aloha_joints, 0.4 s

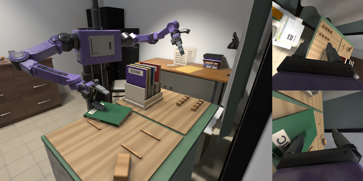R joints 45 70 107 117 -18 23 -12, 569 -199 89, 84 44 -33, 29 16 94, 92. L joints 155 91 43 111 65 82 32, 531 428 283, 61 -11 -79, 42 -79 44, 60. Torso joints 709. Base. Camera 1206 -448 433, -75 53 -40, 58 82 0
[2.704, 1.590, 0.743, 1.929, 1.136, 1.433, 0.562, 0.64, 0.787, 1.228, 1.863, 2.045, -0.321, 0.400, -0.212, 0.98, 0.709, 0.000, 0.000, 0.000]

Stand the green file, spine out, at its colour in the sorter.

[2.703, 1.586, 0.742, 1.927, 1.138, 1.430, 0.564, 0.64, 0.689, 1.327, 1.903, 2.156, -0.454, 0.422, -0.104, 0.99, 0.709, 0.000, 0.000, 0.000]
